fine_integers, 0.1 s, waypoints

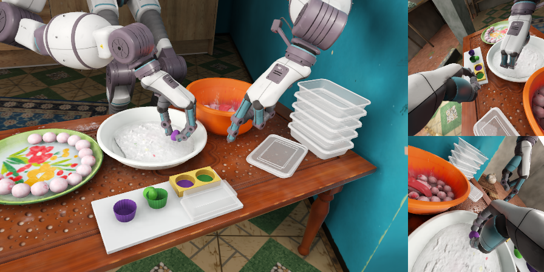R 628 -100 54, 1 0 -100, 78 63 1, 16, tips 22 40 153, 33 77 155, 9 76 155. L 796 38 138, -14 18 -97, -23 95 21, 0, tips 44 -96 117, 41 -136 149, 7 -50 81. Camera 1280 -424 504, -71 46 -53, 49 87 9
62765,-10023,5432,13455,28261,67,1625,2154,3952,15320,3309,7671,15494,887,7563,15475,79606,3830,13816,3760,-29829,-2947,0,4419,-9596,11721,4063,-13638,14944,733,-5020,8054

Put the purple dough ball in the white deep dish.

62844,-9987,3832,14703,27707,-27,1581,2150,4031,15304,3394,7650,15474,888,7575,15457,79659,3741,13871,3799,-29842,-2901,0,4494,-9584,11678,4037,-13664,14958,730,-5028,8055
